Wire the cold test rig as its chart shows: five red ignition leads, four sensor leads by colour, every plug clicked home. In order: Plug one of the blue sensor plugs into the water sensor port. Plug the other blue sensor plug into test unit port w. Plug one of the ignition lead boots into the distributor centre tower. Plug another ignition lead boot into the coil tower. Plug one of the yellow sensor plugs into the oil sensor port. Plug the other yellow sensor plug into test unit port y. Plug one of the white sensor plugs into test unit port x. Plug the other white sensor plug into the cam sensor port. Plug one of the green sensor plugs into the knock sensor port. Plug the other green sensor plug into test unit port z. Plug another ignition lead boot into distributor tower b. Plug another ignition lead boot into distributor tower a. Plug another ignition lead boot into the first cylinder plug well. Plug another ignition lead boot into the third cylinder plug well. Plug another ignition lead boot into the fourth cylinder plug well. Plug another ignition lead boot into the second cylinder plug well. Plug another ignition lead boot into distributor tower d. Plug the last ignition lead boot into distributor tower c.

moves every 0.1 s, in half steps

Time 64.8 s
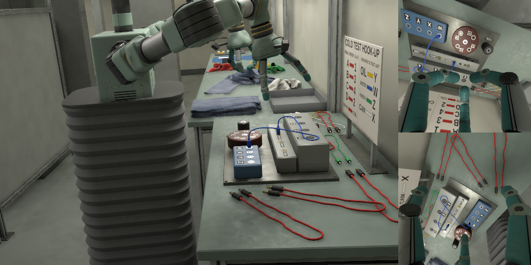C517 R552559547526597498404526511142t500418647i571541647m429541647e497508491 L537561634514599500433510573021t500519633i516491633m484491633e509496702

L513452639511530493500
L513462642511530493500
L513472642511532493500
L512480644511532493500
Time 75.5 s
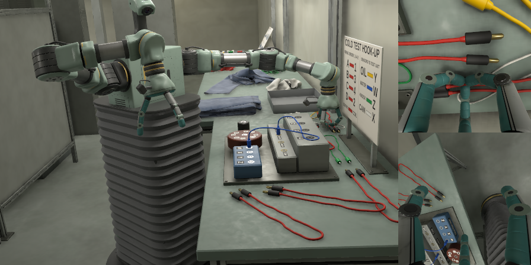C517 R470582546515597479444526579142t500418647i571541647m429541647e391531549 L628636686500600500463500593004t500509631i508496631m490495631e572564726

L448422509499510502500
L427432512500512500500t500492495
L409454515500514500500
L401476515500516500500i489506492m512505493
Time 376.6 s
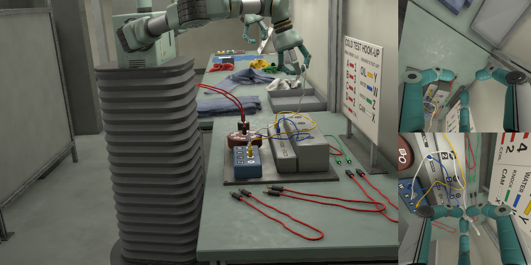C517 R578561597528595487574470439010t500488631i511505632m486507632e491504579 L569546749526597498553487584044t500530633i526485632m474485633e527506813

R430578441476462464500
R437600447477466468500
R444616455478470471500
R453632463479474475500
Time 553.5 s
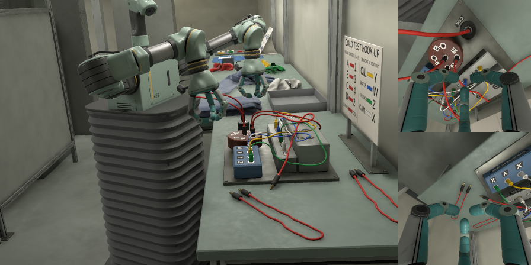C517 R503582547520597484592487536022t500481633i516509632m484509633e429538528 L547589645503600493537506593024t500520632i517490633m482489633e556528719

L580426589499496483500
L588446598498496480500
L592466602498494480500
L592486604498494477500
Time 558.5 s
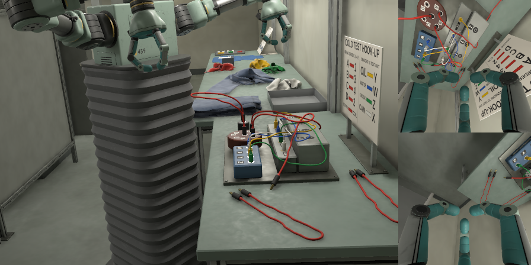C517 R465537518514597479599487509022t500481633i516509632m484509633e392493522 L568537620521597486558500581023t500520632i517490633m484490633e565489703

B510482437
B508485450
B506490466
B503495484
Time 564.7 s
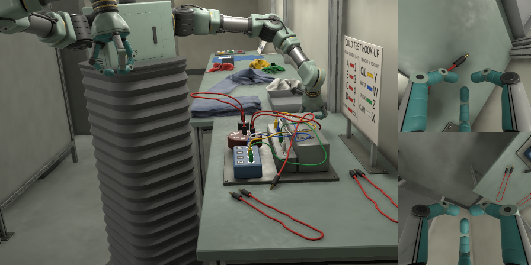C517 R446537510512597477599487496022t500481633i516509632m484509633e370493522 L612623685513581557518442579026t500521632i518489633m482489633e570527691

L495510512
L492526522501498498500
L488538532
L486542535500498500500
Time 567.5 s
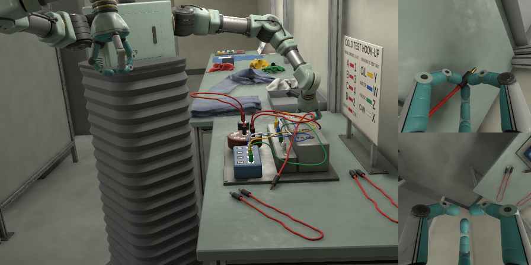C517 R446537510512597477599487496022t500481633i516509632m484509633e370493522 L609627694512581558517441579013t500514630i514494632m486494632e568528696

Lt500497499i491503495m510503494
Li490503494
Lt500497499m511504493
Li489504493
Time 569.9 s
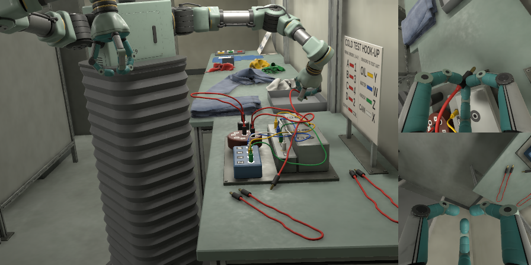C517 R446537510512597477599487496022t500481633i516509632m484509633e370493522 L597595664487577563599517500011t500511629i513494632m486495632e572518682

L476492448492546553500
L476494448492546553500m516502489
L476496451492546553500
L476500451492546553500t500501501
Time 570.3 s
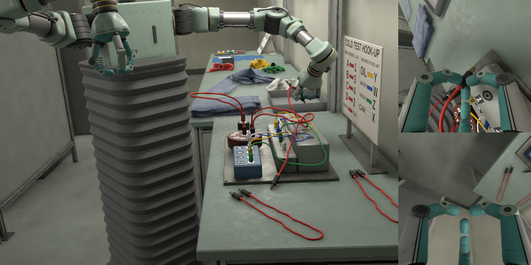C517 R446537510512597477599487496022t500481633i516509632m484509633e370493522 L593594656481575563586544474011t500511629i513494632m487495632e572520674

L478502452489544553500
L478506455488544555500
L479508456486544554500
L480512462486544554500
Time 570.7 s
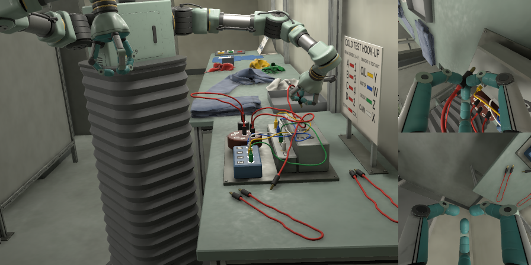C517 R446537510512597477599487496022t500481633i516509632m484509633e370493522 L590595649475572564564562455011t500512629i513494632m487495632e571524666

L485516469486540548500
L487518478488532539500e492528454
L492514488491522526500t500501502e494514464
Le497508476
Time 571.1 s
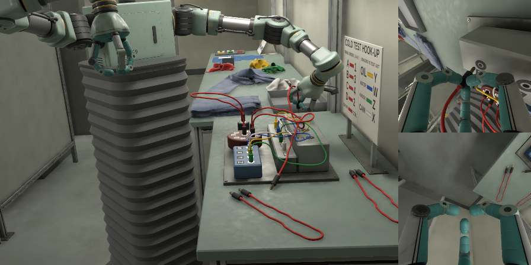C517 R446537510512597477599487496022t500481633i516509632m484509633e370493522 L588598644470570565534571439011t500512629i513494632m487495632e570528660

L497500500i486502491
hold
L497498503
Lt500502502m516501488
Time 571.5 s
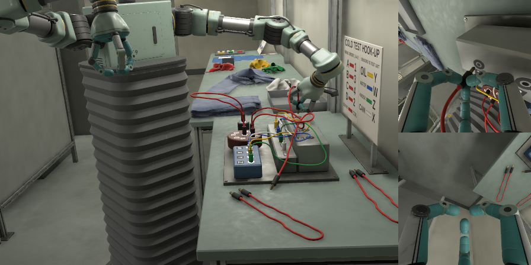C517 R446537510512597477599487496022t500481633i516509632m484509633e370493522 L587599643470570565529572437011t500512630i513494632m487494632e570528659

hold
L499500502494500498500
L500502500490500494500m516502488
L502504501485500493500t500500501
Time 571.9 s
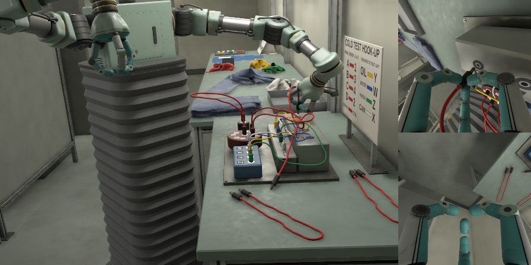C517 R446537510512597477599487496022t500481633i516509632m484509633e370493522 L588599643470571564530571436013t500514631i514494632m487494632e570528661

L503504500484500491500
L499506502487500494500
L496508502
L490510505
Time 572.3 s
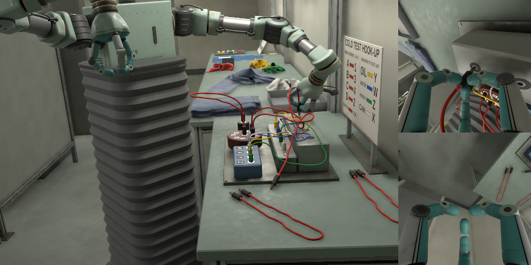C517 R446537510512597477599487496022t500481633i516509632m484509633e370493522 L588601643473577558533564430013t500514631i514494632m487494632e571528666

L490508505i485502491
L490506505
L495506503
L496508502
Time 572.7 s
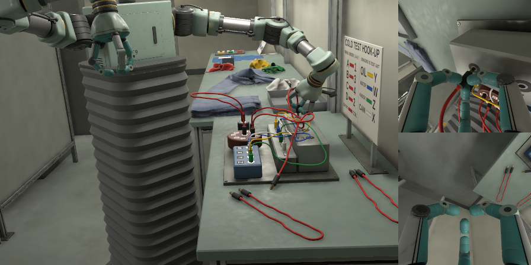C517 R446537510512597477599487496022t500481633i516509632m484509633e370493522 L587602643473577558533564430013t500514631i514494632m487494632e571529666

L497510500497500500500i485501491
L497508500488500495500
L498504499479500490500
L500502500470500485500t500496496i488506492m512506492
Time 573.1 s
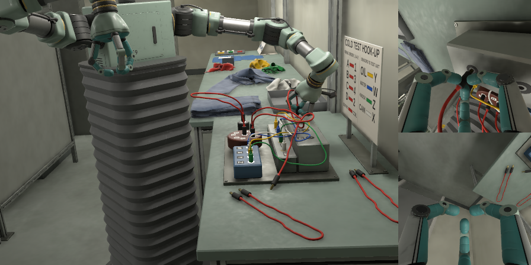C517 R446537510512597477599487496022t500481633i516509632m484509633e370493522 L587604643475580554534560427013t500513631i514493632m487493632e571530669

L500500500466500484500
L500500500463500485500
L501500498463500485500t500496499i487506492m514506492
L500498497463500485500
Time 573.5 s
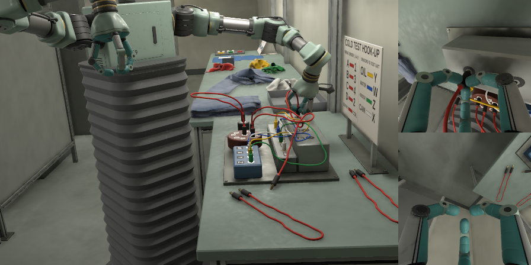C517 R446537510512597477599487496022t500481633i516509632m484509633e370493522 L587605643481589541538545419011t500511628i514495632m487494632e571529681

L500498497466500484500m514506491
L498498499473500488500t500496498i485506491m515507491
hold
L500500497
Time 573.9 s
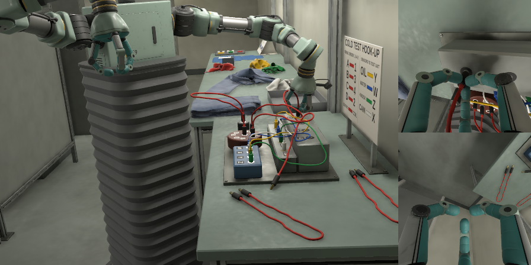C517 R446537511512597477599487496022t500481633i516509632m484509633e370493522 L588604642488596525541528413010t500510630i514495632m487494633e570528691

Lt500495497
Lm516507490
Li484507490
L498502499496500499500t500497497i486506491m514507490
L499502502490500494500t500502500i492502495m508503495
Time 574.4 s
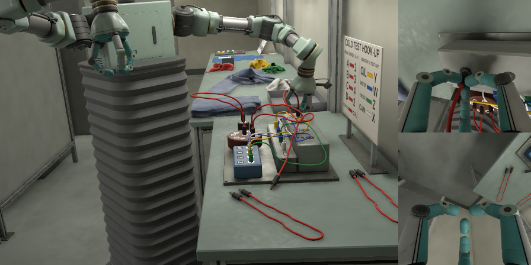C517 R446537510512597477599487496022t500481633i516509632m484509633e370493522 L588604642489597523541526412010t500509630i514494633m487494633e570528691

L497500503484500491500t500507502i500498499m500499499
L495500509478500489500t500509503i502497500m497497500
L494498513477500491500i503496500m497497499
L491496516477500491500m497497500
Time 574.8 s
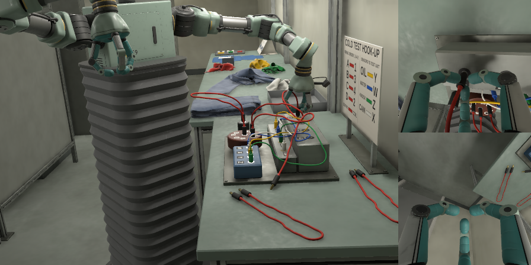C517 R446537510512597477599487496022t500481633i516509632m484509633e370493522 L588605642494599514542515410019t500517632i515492632m484492633e568527698

L493496515482500493500
Li500500501m499498500
Li500501500
L497496500
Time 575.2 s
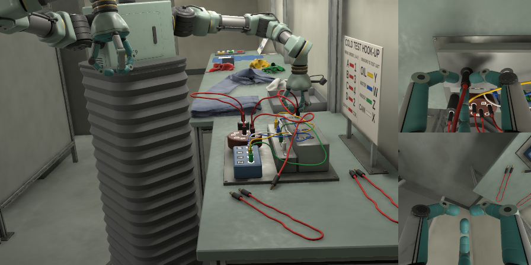C517 R446537511512597477599487496022t500481633i516509632m484509633e370493522 L587605644497600506542507410022t500518633i517490633m483489632e566526704

Lt500495500i495503500m504503500
L498496499
Lt500495500i495502500m504503500
Lt500501500i495503500m504503500
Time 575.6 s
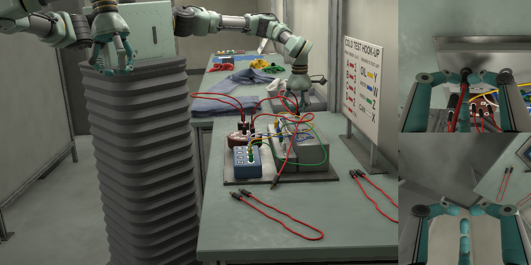C517 R446537510512597477599487496022t500481633i516509632m484509633e370493522 L587605643497600506542507410014t500514633i512493633m486492633e566526704

Lt500500499i499501499m500500499
Lt500492495i490506492m510506493
Lt500485490i481510483m519510484
Lt500483488i479512480m521512481
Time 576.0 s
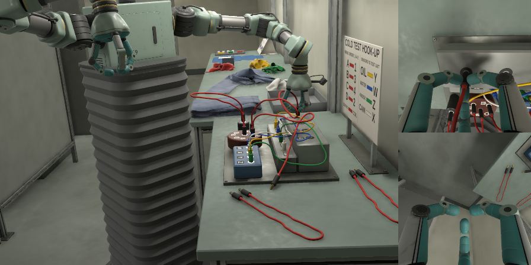C517 R446537510512597477599487496022t500481633i516509632m484509633e370493522 L587605643497600506542507410010t500513632i510494632m488493632e566526704

L497496500
L497496500
L498500499
L498504499i479512481m521512482
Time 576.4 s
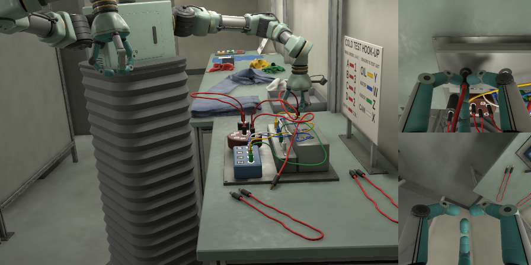C517 R446537510512597477599487496022t500481633i516509632m484509633e370493522 L587605643497600506542507410010t500513632i510494632m488493632e566526704

L500510497
L498516499t500483487i478513480m522513481
L498520499t500481485i476514477m523514478
L497522500
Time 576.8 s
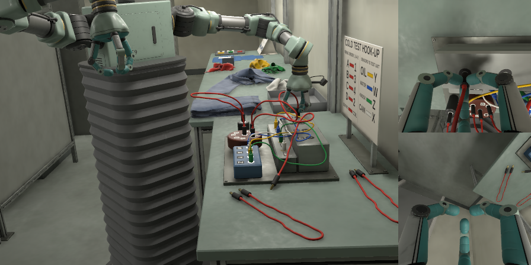C517 R446537510512597477599487496022t500481633i516509632m484509633e370493522 L587606643497600506542507410010t500512632i510494632m488492632e567526703

L497522500
L497520500
hold
hold
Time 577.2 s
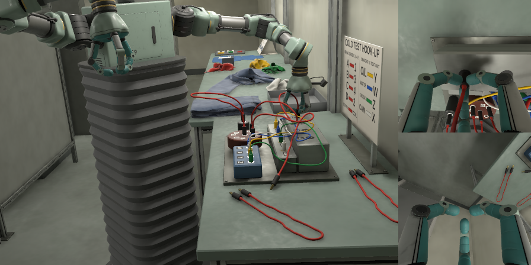C517 R446537510512597477599487496022t500481633i516509632m484509633e370493522 L587606643497600506542506410010t500512632i511493632m488492631e567527702

L497516500
L497508500
L497504500
L497500500
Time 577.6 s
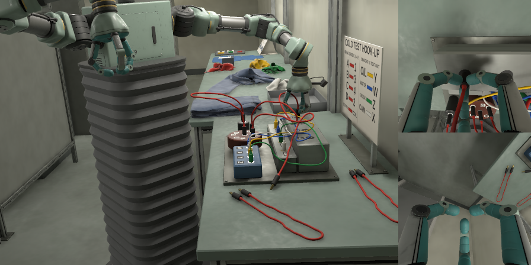C517 R446537510512597477599487496022t500481633i516509632m484509633e370493522 L587606643497600506542507410010t500512632i511493632m488492632e567527702

L497498500
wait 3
Lt500483487i478513479m522514480
Lt500492493i487508489m513508490
Lt500501499i500501498m502502498
Lt500505501i505498501m497499501
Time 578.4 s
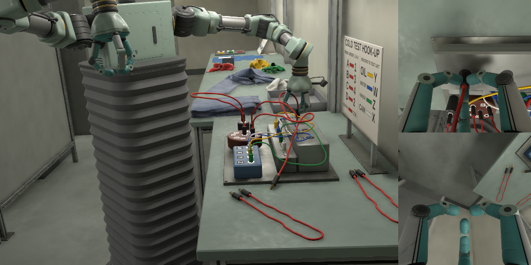C517 R446537510512597477599487496022t500481633i516509632m484509633e370493522 L587606643497600506542507410010t500513632i511494632m488492632e567527703

Lt500506501i505497501
Li504497501m497499501
Lt500502500i502499500
Lt500499500
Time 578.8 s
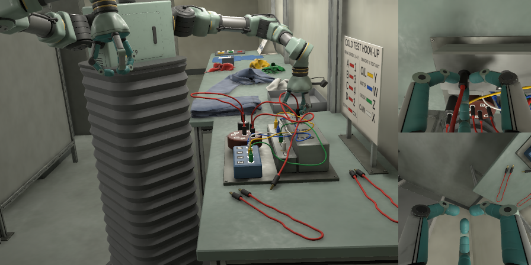C517 R446537510512597477599487496022t500481633i516509632m484509633e370493522 L587607642497600506542507410020t500518633i516491633m484491633e567527702

L497490503t500501500i501500500m497499500
L499476502
L500456500
L500432497m499499500
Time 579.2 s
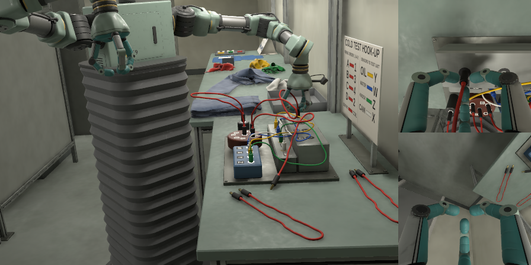C517 R446537510512597477599487496022t500481633i516509632m484509633e370493522 L588603642497600506542507410023t500519633i517491633m482490633e567526703

L498404496500498500500
L495372493498496499500
L492350491497492497500m500499500
L489338488497486495500m501500500
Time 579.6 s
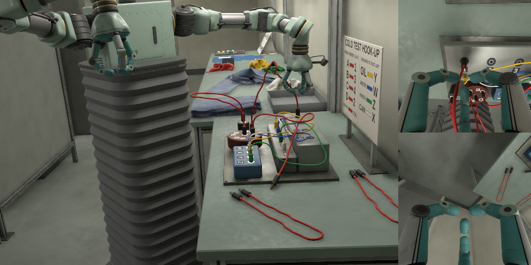C517 R446537510512597477599487496022t500481633i516509632m484509633e370493522 L588583641498600505545506411023t500519633i517491633m482490633e567521705

Re504502498 L483336480497482495500e506450490
L478340471495478493500
L473346461494474495500
L465352452492470494500
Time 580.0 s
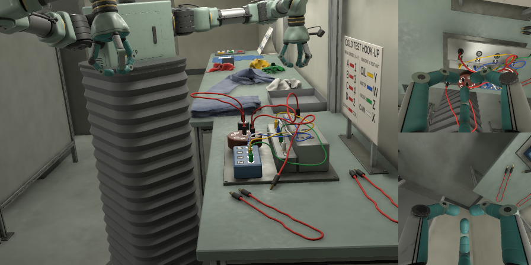C517 R446537510512597477599487496022t500481633i516509632m484509633e370493522 L584558636501600502556501417023t500519633i517491633m483490633e567513704

L458362441491464492500m501500500
L450372432489460491500
L445390422488456490500
L440406413485452490500
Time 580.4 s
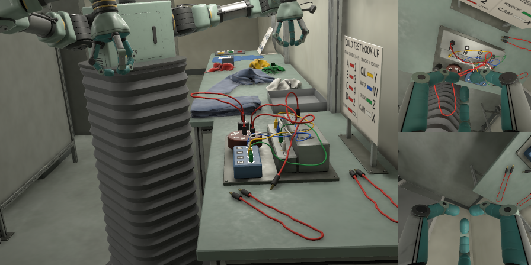C517 R446537510512597477599487496022t500481633i516509632m484509633e370493522 L577538625506600496572493431022t500519633i517491633m484490633e569503695

L435428406484450491500
L432448401481448492500
L431474402480446493500
L434498405477444493500
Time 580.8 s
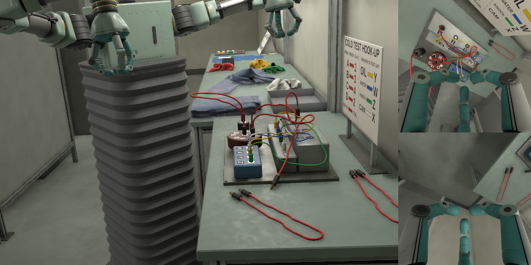C517 R446537510512597477599487496022t500481633i516509632m484509633e370493522 L567531608513598489588483456022t500519633i517491633m484490633e570495683

L444522421477448496500
L458538444480460496500
L476536469486474498500
L489524488
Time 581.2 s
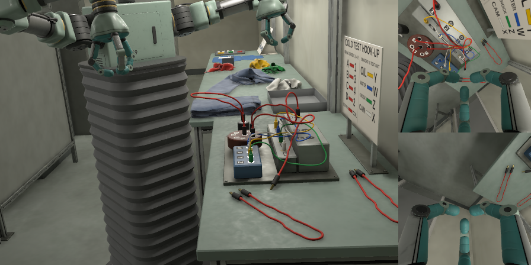C517 R446537510512597477599487496022t500481633i516509632m484509633e370493522 L561536599519597483595478478022t500519633i517491633m484490633e570495675

hold
hold
hold
hold
hold
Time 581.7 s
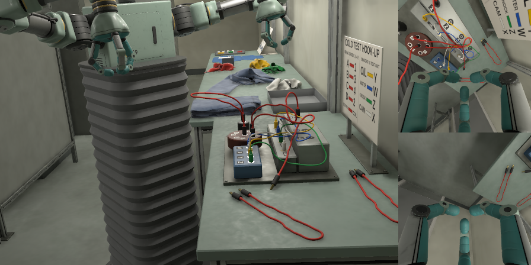C517 R446537510512597477599487496022t500481633i516509632m484509633e370493522 L561537598519597482595478479022t500519633i517491633m484490633e571496675

B500499505
B500498513
B501497523
B502497532
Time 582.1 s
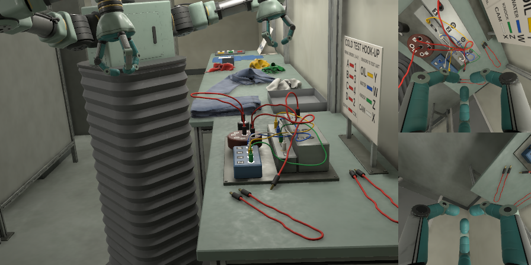C517 R450537510512597478599487499022t500481633i516509632m484509633e373493520 L562537602519597483596478482022t500519633i517491633m484490633e569496679

B502496542
B502494551
B502493559
B503492566
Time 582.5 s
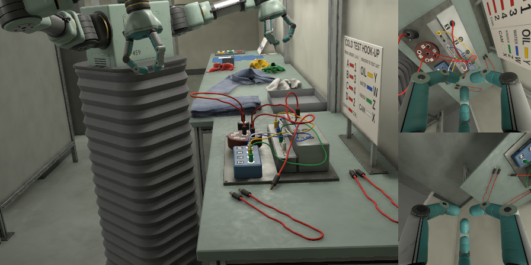C517 R468537512515597480598487513022t500481633i516509632m484509633e390493511 L566537618521597486597478495022t500519633i517491633m484490633e563496695

B503492572
B503491577
B503491582
B504491586
